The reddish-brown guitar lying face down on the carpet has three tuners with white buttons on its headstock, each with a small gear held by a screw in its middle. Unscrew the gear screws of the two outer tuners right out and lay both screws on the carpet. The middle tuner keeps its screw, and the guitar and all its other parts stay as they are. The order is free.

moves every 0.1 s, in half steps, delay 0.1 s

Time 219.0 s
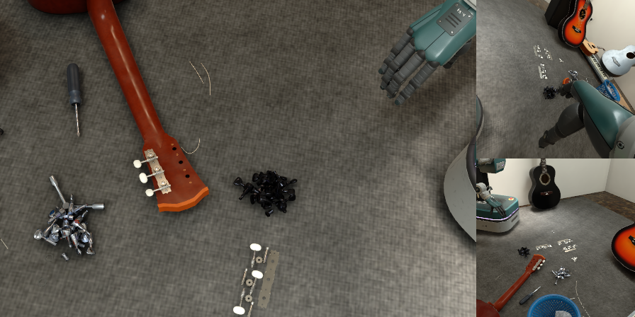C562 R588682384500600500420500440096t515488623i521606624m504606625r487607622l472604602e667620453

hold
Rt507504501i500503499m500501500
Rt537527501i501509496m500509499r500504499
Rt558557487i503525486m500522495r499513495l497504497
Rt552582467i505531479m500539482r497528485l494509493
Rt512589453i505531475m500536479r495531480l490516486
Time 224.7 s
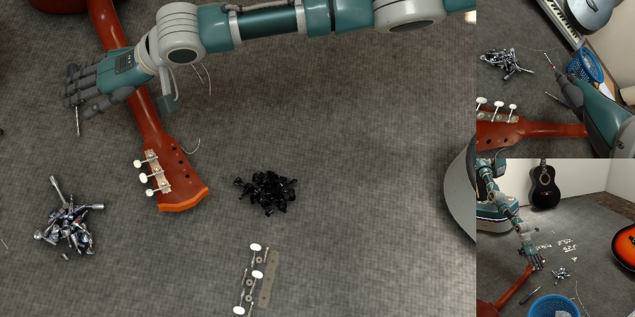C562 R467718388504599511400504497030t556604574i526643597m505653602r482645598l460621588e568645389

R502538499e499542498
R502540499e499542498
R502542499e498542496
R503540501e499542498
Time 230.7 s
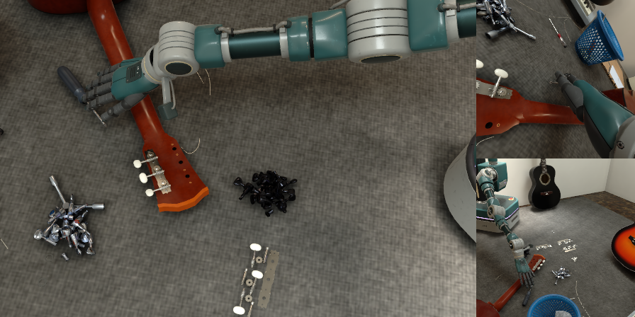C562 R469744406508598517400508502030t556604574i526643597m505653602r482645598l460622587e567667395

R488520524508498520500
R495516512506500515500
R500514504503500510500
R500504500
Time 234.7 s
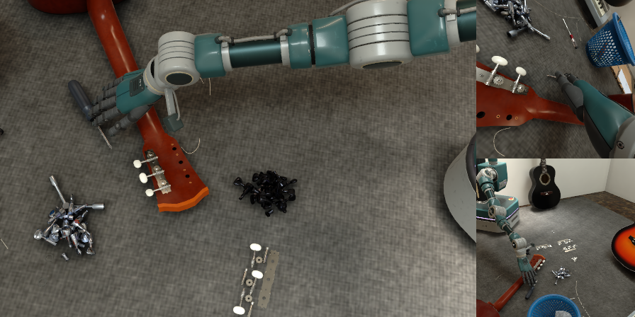C562 R473744398519597517402520496030t556604574i526643597m504653602r482645598l460621587e567668392

hold
hold
Rm501498502
R504494498499502498500
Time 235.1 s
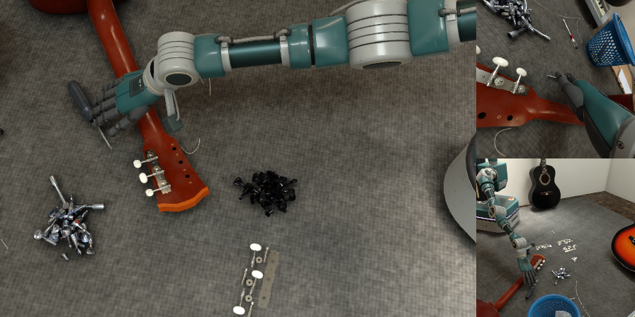C562 R473744398519597517402520496030t556604574i526643597m505654602r482645598l460621587e567668393

R503486496494506497500
R497484499493508499500
R492490511498504505500
R493500517502502508500m499501499
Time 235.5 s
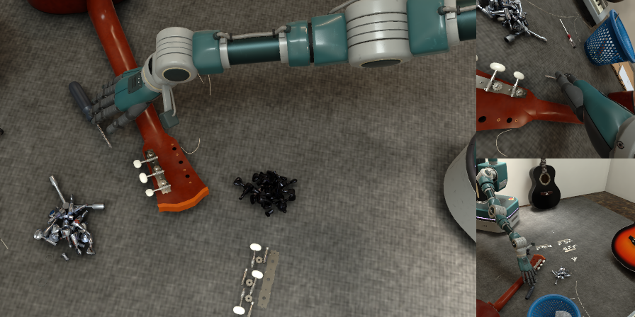C562 R473742399519597514402519499029t556604574i526643597m505652604r482645598l460622587e566667393

R494504514502500508500
R499506507501500506500
R501508502501500506500m500501499
R502510499
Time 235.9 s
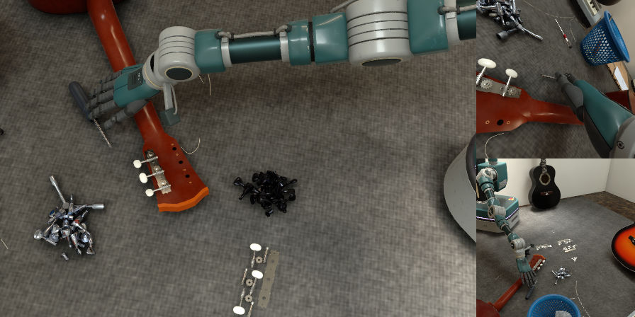C562 R472744401514598515401515500030t556604574i526643597m504653602r482645598l460622587e567668394

R503506496500500504500
R505500493500500500500
R509496491500500496500
R509488484498500492500
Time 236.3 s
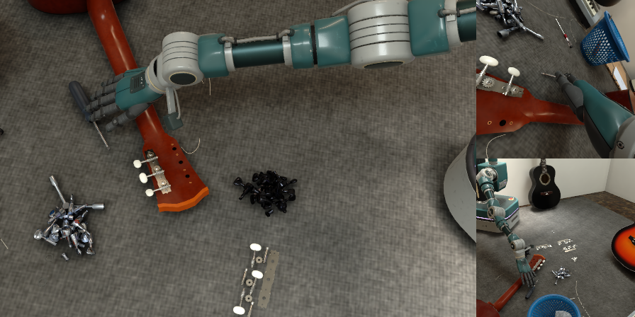C562 R472745400514598515401514500030t556604574i526643597m504654601r482645598l460622587e568669394

R513486477496498488500l500502497
R515484472494498485500
R516482467496498484500
R518482461496498484500m500499501
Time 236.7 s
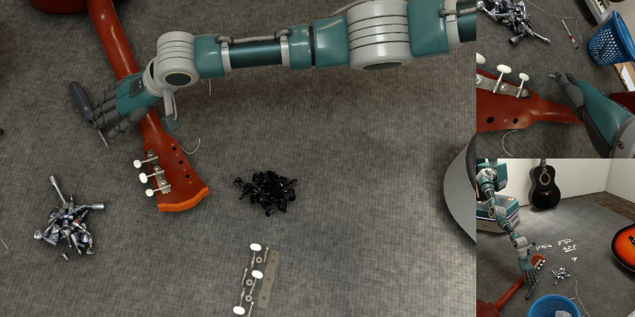C562 R475742394523596512403524498030t556604574i526643597m505654602r482645598l461622587e567668392

R517482459496498484500
R517482459496496484500
R519484458499494485500
R517486459500494487500
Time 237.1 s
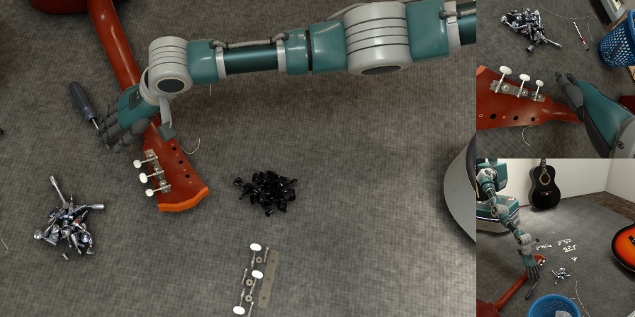C562 R479739385534593511406535495030t556604574i526643597m504653602r482645598l461622587e565665388

R515486465499496489500
R514488470498496492500
R512492480499496494500
R507494487
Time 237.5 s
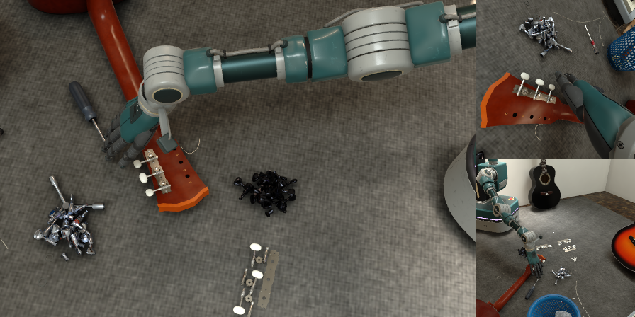C562 R481737379540591512409541492030t556604574i526643597m504653602r482645598l461622587e564665385

hold
R504498498502500499500
R503498501
R503496501500500500500
